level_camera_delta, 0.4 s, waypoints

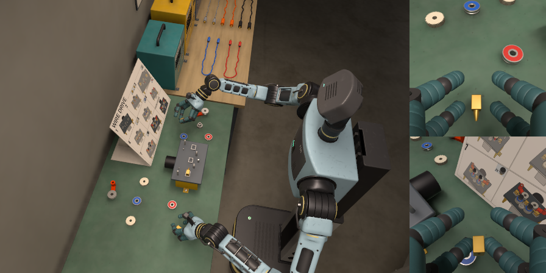R -38 1216 960, -63 61 -48, -61 0 79, 26, tips 19 -21 131, 19 21 131, -19 13 132, -19 -11 131. L -22 1281 475, -59 68 43, 59 0 81, 27, tips 19 22 131, 19 -21 131, -19 -22 131, -19 22 131. Base. Camera 1349, 5 82 58, 100 -6 0

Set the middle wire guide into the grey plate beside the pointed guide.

R524468400499459499499t500500500i500500500m500489496r500512495 L500500500500500500501t500500499m500500500r500500500 B500500500
